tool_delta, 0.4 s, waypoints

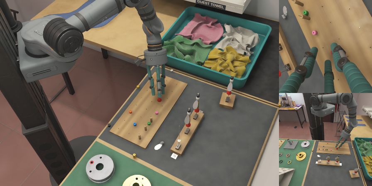R -4 1044 909, 2 86 -50, -93 21 31, 36. Base. Camera 1908, -7 75 66, 100 9 0

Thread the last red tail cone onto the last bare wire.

R499498507465462516500 B500500500
